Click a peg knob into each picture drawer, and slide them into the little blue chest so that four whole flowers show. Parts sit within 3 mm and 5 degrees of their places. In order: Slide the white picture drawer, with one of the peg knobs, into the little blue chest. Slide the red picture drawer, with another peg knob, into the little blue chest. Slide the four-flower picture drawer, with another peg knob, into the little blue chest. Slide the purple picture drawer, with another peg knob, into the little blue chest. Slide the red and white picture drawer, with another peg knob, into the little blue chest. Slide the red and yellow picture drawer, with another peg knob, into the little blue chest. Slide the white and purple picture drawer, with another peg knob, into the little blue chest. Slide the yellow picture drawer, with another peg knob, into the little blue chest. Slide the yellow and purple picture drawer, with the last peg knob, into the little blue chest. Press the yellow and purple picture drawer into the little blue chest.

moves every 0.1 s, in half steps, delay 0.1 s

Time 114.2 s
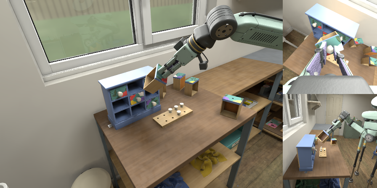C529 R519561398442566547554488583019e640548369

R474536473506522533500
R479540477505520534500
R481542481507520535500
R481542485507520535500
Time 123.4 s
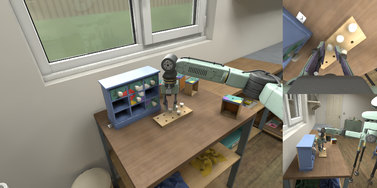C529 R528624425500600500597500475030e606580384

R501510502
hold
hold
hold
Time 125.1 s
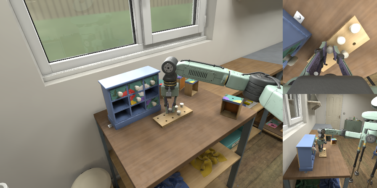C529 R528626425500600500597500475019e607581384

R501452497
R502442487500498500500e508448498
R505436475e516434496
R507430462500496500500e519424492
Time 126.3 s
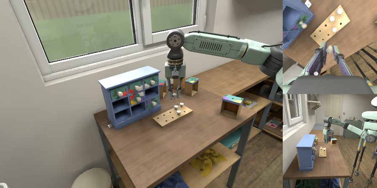C529 R531594408500600501598500482019e614554380

hold
hold
B501496496
B501490489
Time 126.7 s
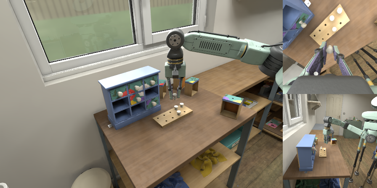C529 R531594408500600500598500482019e614555380

B502482480
B503476472
B504469466
B504464460
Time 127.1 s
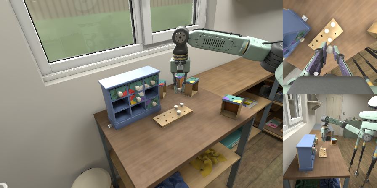C529 R543594427500600500597500475019e624555392

B505461456
B505460454
B505458453
B504457453
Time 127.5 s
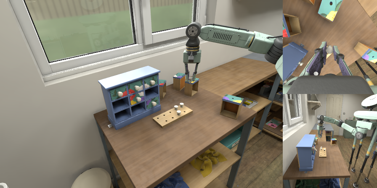C529 R564594452500600500593500464019e637555407

B504459455
B504464459
B504468463
B503474470
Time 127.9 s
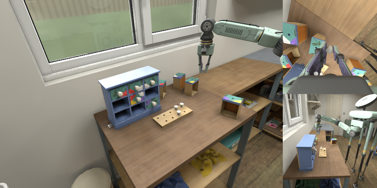C529 R593594481500600500587500451019e663555427

R500500500502500499500 B503480478
R499498498 B502487486
hold
hold
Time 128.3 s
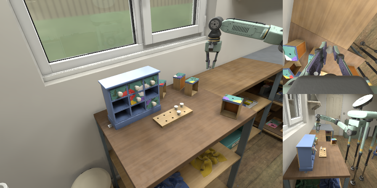C529 R604594490500600500585500447019e670555432

hold
hold
hold
hold
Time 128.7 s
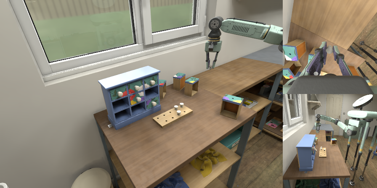C529 R604594489500600500585500448019e670554432

hold
R476500497500498500500
R449502493500496500500
R420502491500492500500
R408502488500490500500
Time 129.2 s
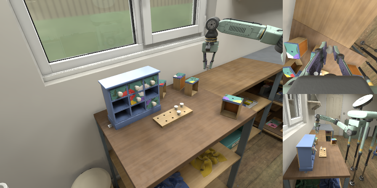C529 R597594489500600500586500449019e668555434

R395502486500488500500e427490525
R388502485501488502500
R382500484501488502500
R383502485500486500500
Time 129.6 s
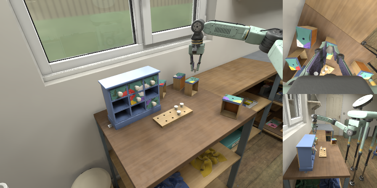C529 R575594486500600500590500456019e653553440

R383502485500486500500
R385502484501486502500e401496510
R386502486503488501500
R389502487503488501500
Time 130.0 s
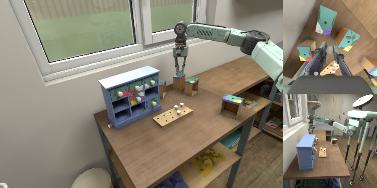C529 R551595483500600499594499466019e632554443

R393502487501488502500
R402502487501490502500
R415502489501492502500
R433502493503494501500
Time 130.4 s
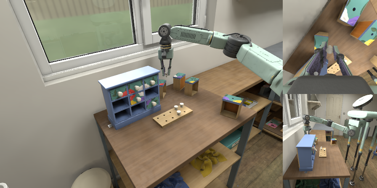C529 R529595480500600499596499473019e610555442

R462500497
hold
hold
hold
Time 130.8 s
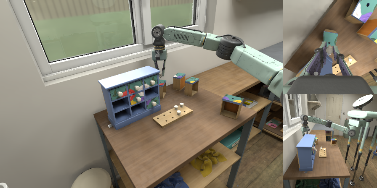C529 R522595479500600500597500475019e601555440

R499512503e498498501
R499524503
R499528503
R500528500498500501500
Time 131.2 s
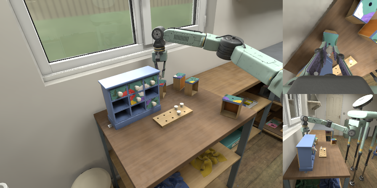C529 R522599480500600500597500475019e601556440

R500526500
R500524500
R500520500
R500518500
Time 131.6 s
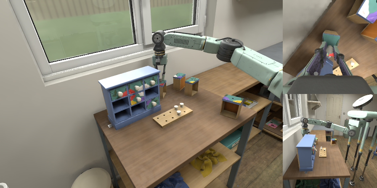C529 R522604480500600500597500475019e602559441

R500516500
R500512500
R500512500
R500510500
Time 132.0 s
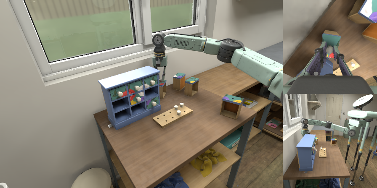C529 R522605480499600500597501475019e603560442

R500504500
R501498502
R501488502
R500476500
R499470498
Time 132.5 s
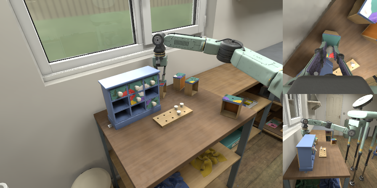C529 R522605480500600500597500475019e602560441

R499474498
R500486500
hold
hold
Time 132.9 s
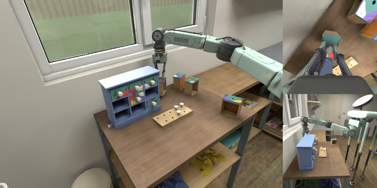C529 R522600480500600500597500475019e601558441

R509494486505492497500e519484501
R518488470511484494500
R526480452514474492500
R531478443516470492500
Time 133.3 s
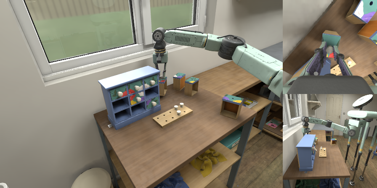C529 R524599477502600504598499480019e605555441

R533476430517466489500
R534474423517466489500e542462493
R533474412518466488500e537458489
R530474407518468488500e527460488
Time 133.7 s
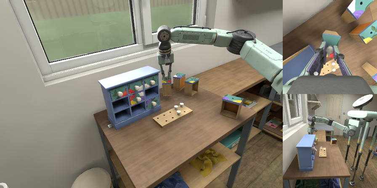C529 R530594463506598517600494503019e615549441

R523476404518466488500e516462487
R515478401516466487500e502460483
R505484400516468487500
R496488395518466488500
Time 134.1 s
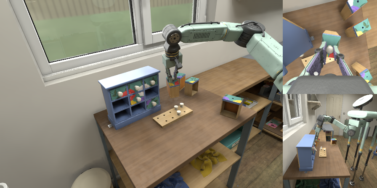C529 R535590444507594532596484525019e619541438

R486492398518466488500
R478496399518466488500e437470470
R470504402518468486500e424478468
R462508403520468487500e404504474
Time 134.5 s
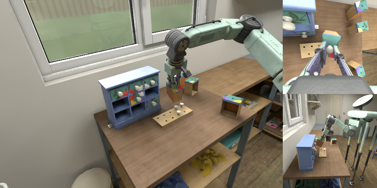C529 R533588423506588546585471543019e611535434

R453514407520468487500e395516470
R444518412520466487500e395508456
R434522419521468489500e400500445
R427524423519468490500e403502436
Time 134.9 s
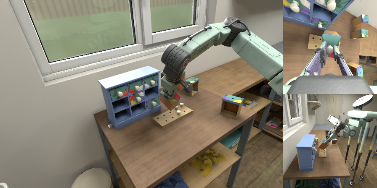C529 R524591404502580560570456556019e590535426

R420528427521468489500e401510430
R416528432523468488500e406516426
R411528434524470490500e408522418
R411526434524472490500e418520410
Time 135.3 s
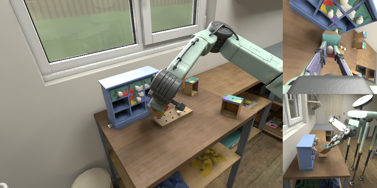C529 R507596389494570571552441562019e569537412

R410522433527472488500e425514397
R410516430529472487500e432520394
R410512430529474487500e439528394
R412510429529476487500e445536393
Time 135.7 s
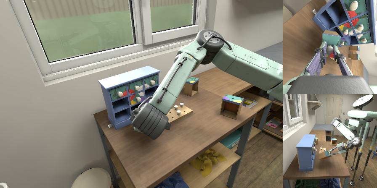C529 R489601375486556582534425557019e553541392

R413508431530476488500e454538393
R418506431532476487500e463544397
R421502433531476486500e471544400
R424500434531476486500e479548405
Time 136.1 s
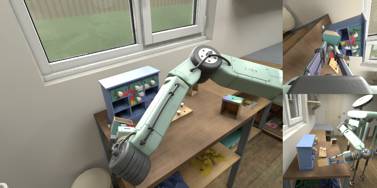C529 R471602360477539589518412544019e543550369

R428500437531476486500
R431500439531476486500
R435498442532478487500
R442496447532478487500
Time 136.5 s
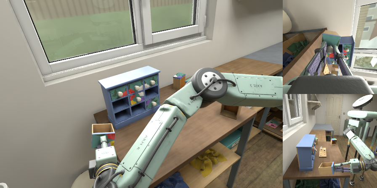C529 R456602346467523591502403525019e540560349

R447496451533476485500
R455496458531478486500
R462496468526482489500e503536476
R471498475520486491500e502534490
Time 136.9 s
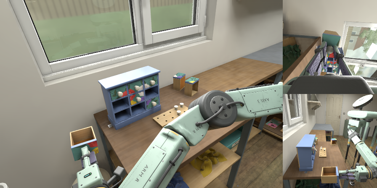C529 R446601336455507589490400502019e540570336

R483500489512490493500
hold
hold
R499500503
